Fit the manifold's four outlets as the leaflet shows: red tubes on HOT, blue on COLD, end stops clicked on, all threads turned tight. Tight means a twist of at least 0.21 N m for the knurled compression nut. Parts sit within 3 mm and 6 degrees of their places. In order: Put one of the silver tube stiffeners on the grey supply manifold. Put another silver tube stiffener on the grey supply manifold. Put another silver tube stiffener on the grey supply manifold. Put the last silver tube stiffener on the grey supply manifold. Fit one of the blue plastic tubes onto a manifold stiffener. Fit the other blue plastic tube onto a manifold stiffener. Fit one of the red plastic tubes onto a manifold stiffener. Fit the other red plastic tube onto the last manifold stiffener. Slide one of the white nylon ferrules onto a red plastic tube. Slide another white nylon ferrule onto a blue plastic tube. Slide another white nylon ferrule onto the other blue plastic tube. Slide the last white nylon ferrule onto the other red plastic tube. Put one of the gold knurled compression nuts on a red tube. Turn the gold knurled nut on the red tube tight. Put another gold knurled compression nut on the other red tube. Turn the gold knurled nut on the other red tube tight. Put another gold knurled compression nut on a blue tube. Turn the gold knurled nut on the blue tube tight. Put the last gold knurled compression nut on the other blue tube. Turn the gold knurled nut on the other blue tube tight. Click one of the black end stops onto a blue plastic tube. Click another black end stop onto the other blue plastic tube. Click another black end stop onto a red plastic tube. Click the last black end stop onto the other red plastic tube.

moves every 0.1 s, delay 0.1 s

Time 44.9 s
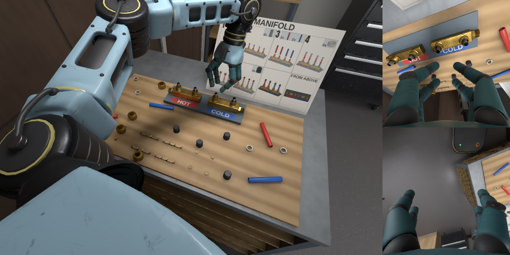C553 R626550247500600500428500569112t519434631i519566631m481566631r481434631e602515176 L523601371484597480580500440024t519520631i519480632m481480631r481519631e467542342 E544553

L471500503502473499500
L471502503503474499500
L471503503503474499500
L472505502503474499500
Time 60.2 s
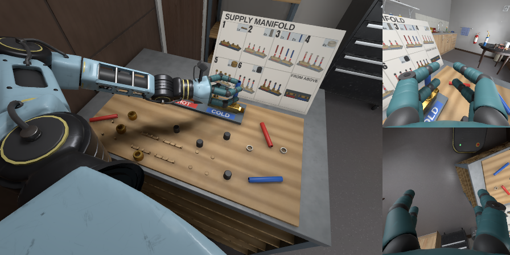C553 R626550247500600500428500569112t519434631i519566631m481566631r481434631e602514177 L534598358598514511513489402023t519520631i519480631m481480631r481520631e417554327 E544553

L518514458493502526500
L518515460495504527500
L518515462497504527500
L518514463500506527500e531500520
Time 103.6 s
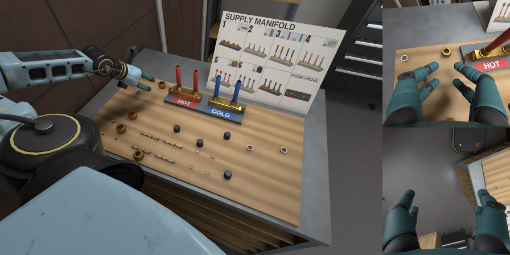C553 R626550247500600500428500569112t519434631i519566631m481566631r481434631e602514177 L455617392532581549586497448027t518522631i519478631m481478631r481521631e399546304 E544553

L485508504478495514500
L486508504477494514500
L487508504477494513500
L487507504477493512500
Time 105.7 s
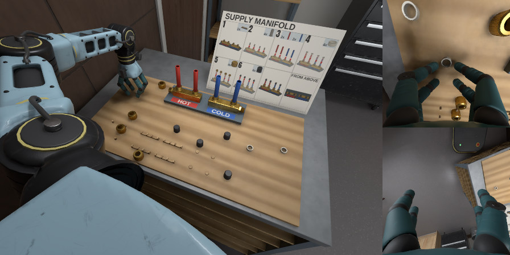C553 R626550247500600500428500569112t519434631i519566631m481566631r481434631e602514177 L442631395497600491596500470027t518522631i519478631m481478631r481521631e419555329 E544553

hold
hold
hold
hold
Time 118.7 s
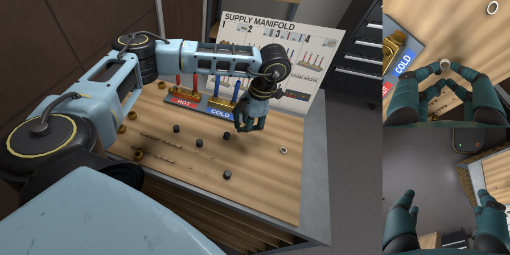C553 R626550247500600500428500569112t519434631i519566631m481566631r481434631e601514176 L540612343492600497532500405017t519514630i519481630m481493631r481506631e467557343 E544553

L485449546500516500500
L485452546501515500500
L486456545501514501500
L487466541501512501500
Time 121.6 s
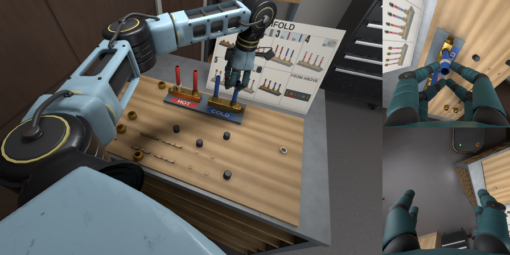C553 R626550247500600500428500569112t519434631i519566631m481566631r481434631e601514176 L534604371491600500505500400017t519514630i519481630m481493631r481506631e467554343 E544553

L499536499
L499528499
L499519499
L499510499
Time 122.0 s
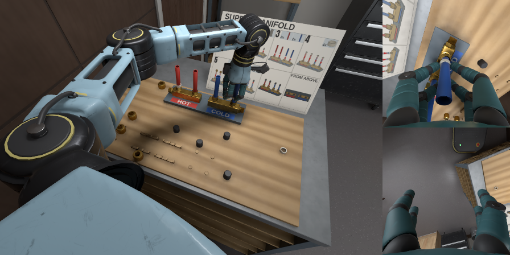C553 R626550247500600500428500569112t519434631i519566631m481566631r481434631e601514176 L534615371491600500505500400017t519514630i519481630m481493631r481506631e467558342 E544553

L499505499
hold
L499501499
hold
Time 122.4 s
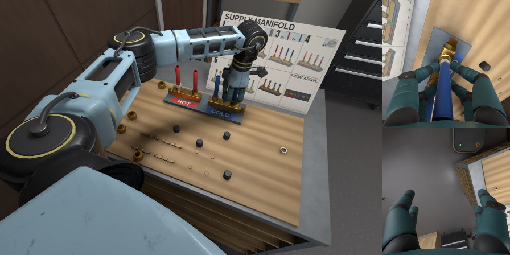C553 R626550247500600500428500569112t519434631i519566631m481566631r481434631e601514176 L534617371491600500505500400017t519514630i519481630m481493631r481506631e467558342 E544553

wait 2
Lt500499500i500502500m500502499r500498499
Lt500501500i500501500m500500501r500501500
Lt500502500i500498500m500498500r500502500
L499497500t500504500i500496500m500496500r500504500
L499488500t500507500i500492500m500487500r500512500
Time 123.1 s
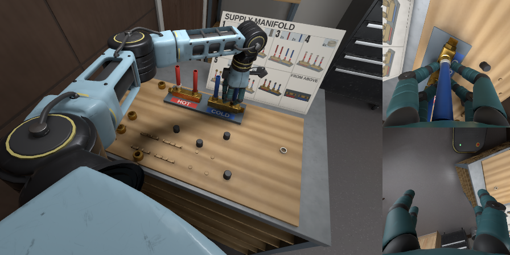C553 R626550247500600500428500569112t519434631i519566631m481566631r481434631e601514176 L534617371491600500505500400021t519517630i519479630m481492631r481509631e467558342 E544553

L499474499t500505500i500495500m500487500r500512500
L499458499i500500501r500510500
L499445499t500500501i500504500
L499441499e504475501
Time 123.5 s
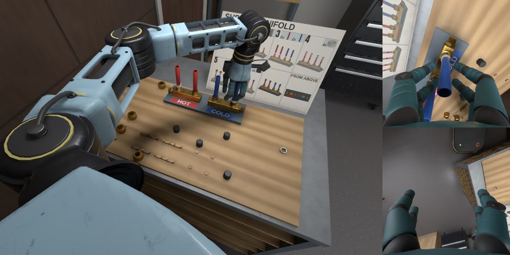C553 R626550247500600500428500569112t519434631i519566631m481566631r481434631e601514176 L534609370492600500505501400030t519521630i519475631m481480631r481520631e467556343 E544553

L499444498i500502500
L503456495
L507469490
L517486480
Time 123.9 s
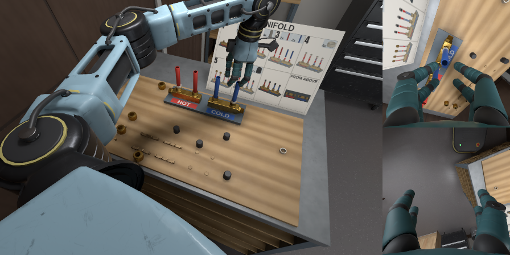C553 R626551247500600500428500569112t519434631i519566631m481566631r481434631e602514176 L535593370492600500505501400027t519521631i519478631m481479631r481521631e468550343 E544553

L525502470
L533517461
L537528456
L539536453
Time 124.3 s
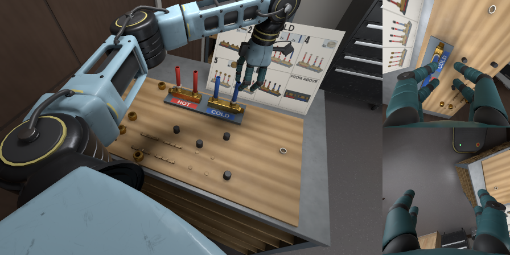C553 R626551247500600500428500569112t519434631i519566631m481566631r481434631e601514176 L544595359491600500505501400027t519521631i519478631m481479631r481521631e475550342 E544553

L539540453
L538543454
L537544455
L537545455
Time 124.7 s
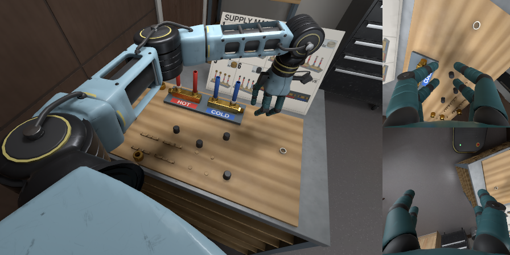C553 R626551247500600500428500569112t519434631i519566631m481566631r481434631e601514176 L555606347491600500505501400027t519521631i519478631m481479631r481521631e483554339 E544553

L536545457499500499500
L533542460
L528538466
L521530474
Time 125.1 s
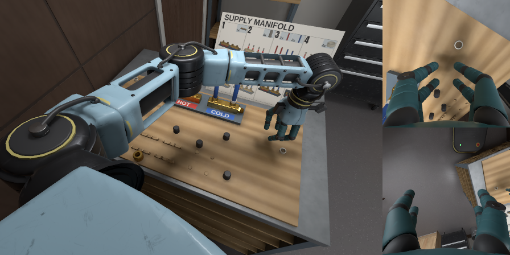C553 R626551247500600500428500569112t519434631i519566631m481566631r481434631e601514176 L568622332490600499505500400027t519521631i519478631m481479631r481521631e496562332 E544553

L514523482
L507514490
hold
hold
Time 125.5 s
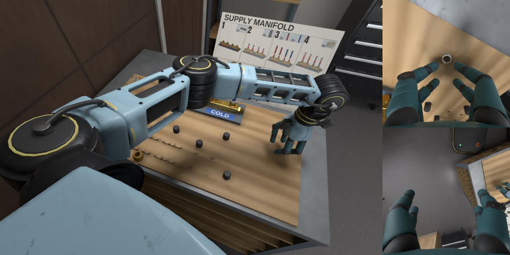C553 R626551247500600500428500569112t519434631i519566631m481566631r481434631e601514176 L572628328491600499505500400027t519521631i519478631m481479631r481521631e500564329 E544553

hold
hold
L499505500
L499510500
L499514499
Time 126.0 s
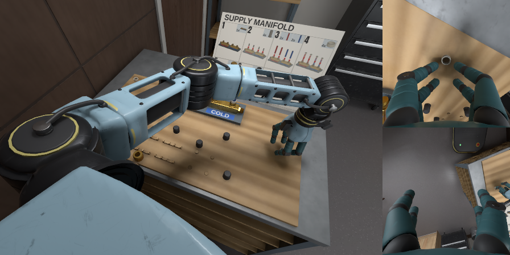C553 R626551247500600500428500569112t519434631i519566631m481566631r481434631e601514176 L572629328491600499505500400027t519521631i519478631m481479631r481521631e501565328 E544553

L498514500
L498512500
L498509500
hold
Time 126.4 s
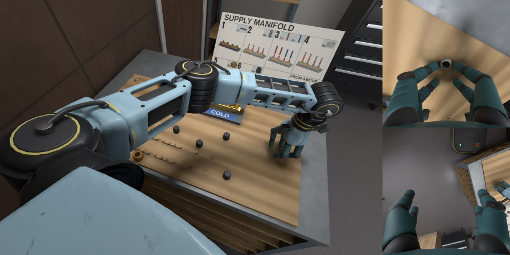C553 R626551247500600500428500569112t519434631i519566631m481566631r481434631e601514176 L572633328491600499505500400027t519521631i519478631m481479631r481521631e501567328 E544553

hold
Lt500501500
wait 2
Lt500495500i500505500m500505500r500496500
hold
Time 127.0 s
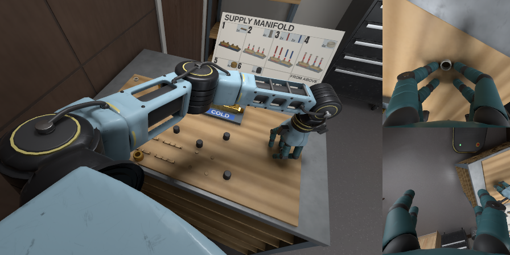C553 R626551247500600500428500569112t519434631i519566631m481566631r481434631e601515176 L572634328492600500505500400027t518521631i519478631m481479631r481521631e501567328 E544553

Lr500496500
Lt500495500i500505500m500505500r500496500
Lt500495500i500505500r500496500
Lt500494500i500505500m500505500r500496500
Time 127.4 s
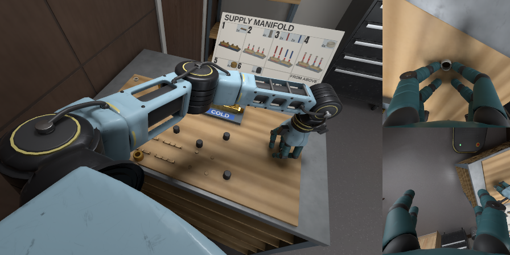C553 R626551247500600500428500569112t519434631i519566631m481566631r481434631e601514177 L572634328492600499504500400019t518517631i519482631m481484631r481517631e501567328 E544553

Lt500499499i500500499m500505500r500496500
Li500500499m500505500r500496500
Lt500500499m500505500r500496500
Lm500505500r500496500
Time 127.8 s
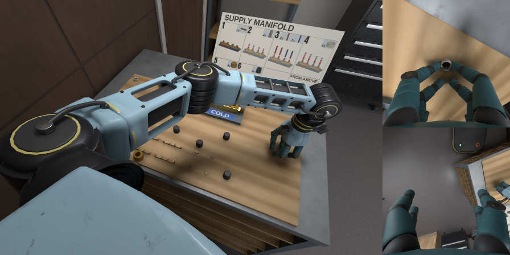C553 R626551247500600500428500569112t519434631i519566631m481566631r481434631e601514177 L572634328492600499504500400018t518517631i519483631m481490631r481512631e501567328 E544553

Li500499500m500505500r500496500
Lr500496500
Lr500496500
Li500502500m500502499r500498499
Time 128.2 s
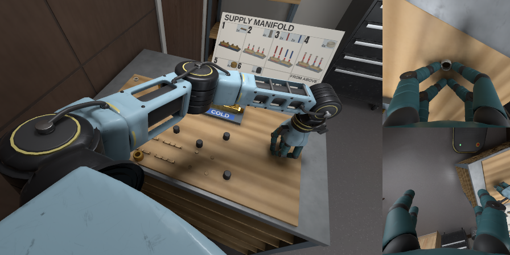C553 R626551247500600500428500569112t519434631i519566631m481566631r481434631e601514177 L572634328492600499504500400019t518517631i519482631m481494631r481508631e501567328 E544553

Lt500497499i500505499m500505498r500496498
hold
L497497501t500496499m500505498r500496498
L495489503
L488479509500499500500
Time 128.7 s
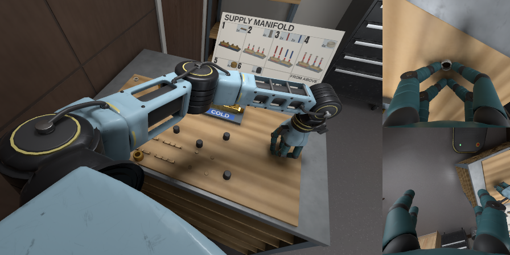C553 R626551247500600500428500569112t519434631i519566631m481566631r481434631e601514176 L572634328492600499504500400017t518516631i519483631m481495631r481508631e500567328 E544553

L478469517500498500500
L468462526500497500500
L461457532500496500500
L457455536500495501500
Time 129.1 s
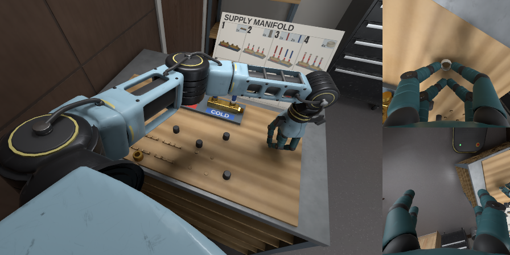C553 R626551247500600500428500569112t519434631i519566631m481566631r481434631e601514176 L566624333492600500507500400017t518516631i519483631m481495631r481508631e492562335 E544553

L456453537500495501500
L455453538500494501500
L454454538499494501500
L453454539499494501500
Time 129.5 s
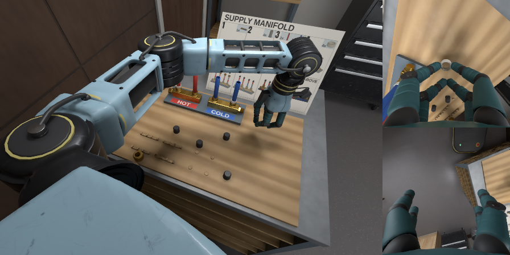C553 R626551247500600500428500569112t519434631i519566631m481566631r481434631e601514176 L552610345492600500512501401017t518516631i519483631m481495631r481508631e478556341 E544553

L452455539499494501500
L451457540500494500500
L451459541500494500500
L450464542500495500500
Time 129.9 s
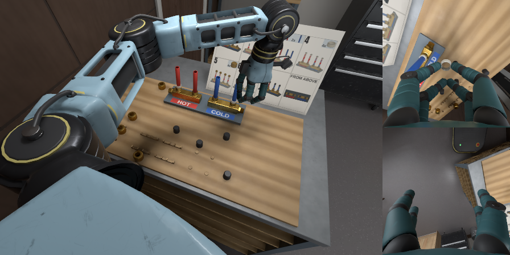C553 R626551247500600500428500569112t519434631i519566631m481566631r481434631e601514176 L540598356492600498518500402017t518516631i519483631m481495631r481508631e469552343 E544553

L450470542500495501500
L453481539500495501500
L460493534
L469505526
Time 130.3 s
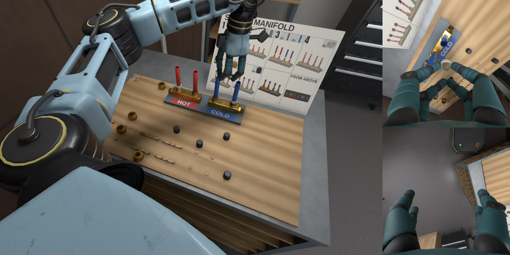C553 R626551247500600500428500569112t519434631i519566631m481566631r481434631e602514176 L523588370493600498524499403017t518516631i519483631m481495631r481508631e457548343 E544553

L479513517
L487514509
hold
L497504501
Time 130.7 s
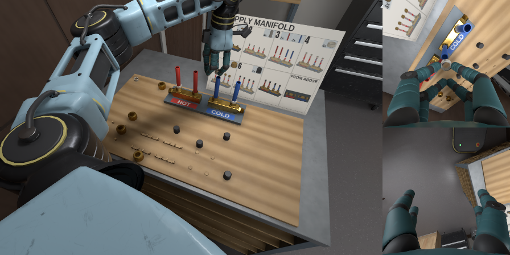C553 R626551247500600500428500569112t519434631i519566631m481566631r481434631e602514176 L517591376492600497525499403017t518516631i519483631m481495631r481508631e454549343 E544553

hold
hold
hold
L502501499
L504502500
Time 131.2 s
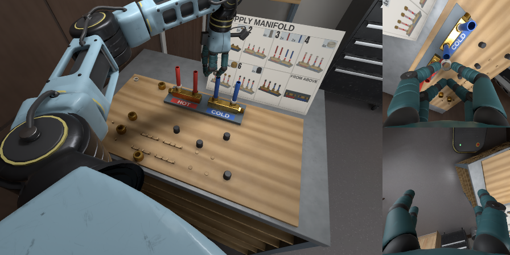C553 R626551247500600500428500569112t519434631i519566631m481566631r481434631e602514176 L516592376492600498525500403017t518516631i519483631m481495631r481508631e453550343 E544553

L505504500
L505504501
L503505500
L502506500
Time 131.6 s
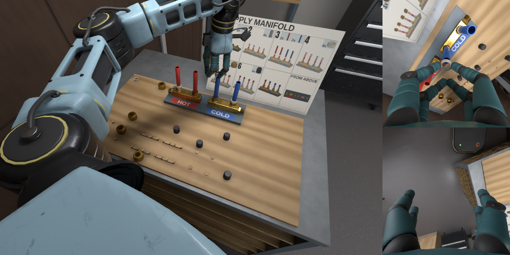C553 R626551247500600500428500569112t519434631i519566631m481566631r481434631e602514176 L518593377492600498525500403017t518516631i519483631m481495631r481508631e455550343 E544553

L500506499
L499506499
L499505499
L499505499
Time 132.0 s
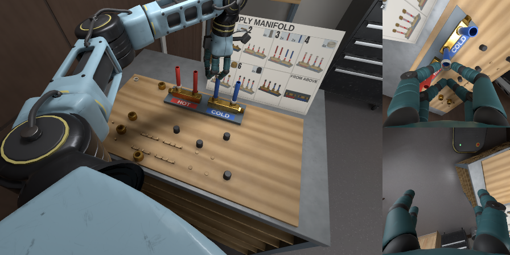C553 R626551247500600500428500569112t519434631i519566631m481566631r481434631e602514176 L518595377492600498525500403017t518516631i519483631m481495631r481508631e455551343 E544553

L500506499
L499509499
L499517499
L499526499t500498500i500505498
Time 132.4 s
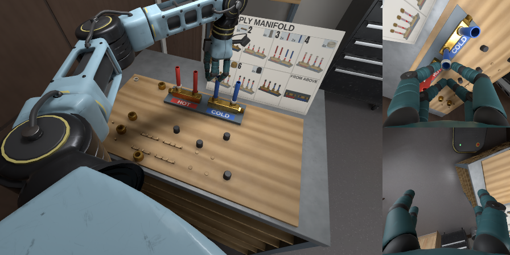C553 R626551247500600500428500569112t519434631i519566631m481566631r481434631e602514176 L518597377492600498525500403017t518516631i519483631m481495631r481508631e455552343 E544553

L499533499
L499536499
L499538499
L499536499
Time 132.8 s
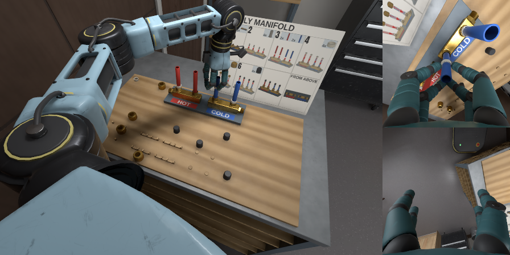C553 R626551247500600500428500569112t519434631i519566631m481566631r481434631e602514176 L518609377492600497525500403017t518517631i519484630m481495631r481508631e455556343 E544553

L499528499
L499519499
L500510499
L499506499
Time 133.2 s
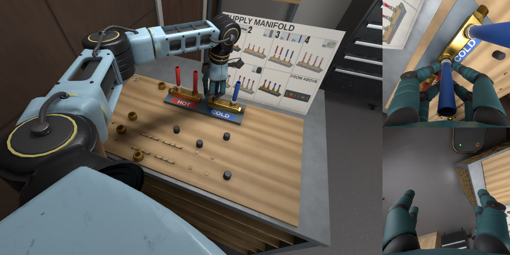C553 R626551247500600500428500569112t519434631i519566631m481566631r481434631e602514176 L518617377492600497525500403017t518517631i519484630m481495631r481508631e455558343 E544553

hold
hold
hold
Lt500498499i500503499m500504498r500497499
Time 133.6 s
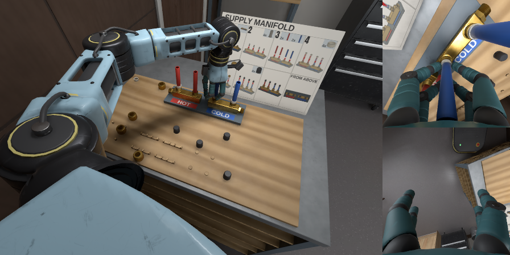C553 R626551247500600500428500569112t519434631i519566631m481566631r481434631e602514176 L518618377492600498525500403017t518517631i519484630m481495631r481508631e455559343 E544553

Lt500499500i500501500m500501500r500499500
Lt500501500i500499500m500499500r500501500
L500497499t500504500i500497500m500496500r500503500
L500487499t500506500i500495500m500495500r500505500
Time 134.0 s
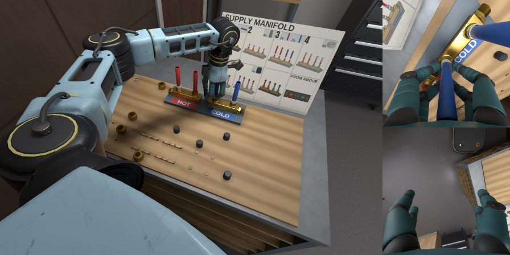C553 R626551247500600500428500569112t519434631i519566631m481566631r481434631e602514176 L518618377492600498525500403020t518518631i519482631m481493631r481509631e454559343 E544553

L500473499t500507500i500492500m500485500r500512500
L499456499t500502500i500496500
L499443499t500499500i500500501e503479502
L499440499e504478502
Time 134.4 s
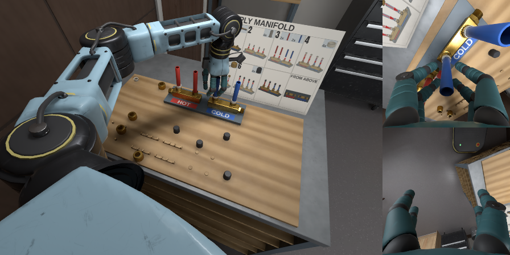C553 R626551247500600500428500569112t519434631i519566631m481566631r481434631e602514176 L518609377492600498525500403030t518523631i519477631m481481631r481519631e454557343 E544553

L497445499i500502500e505480501
L488458504500499501500i500501500r500501500e500484500
L477470510500497500500
L460481519500492500500
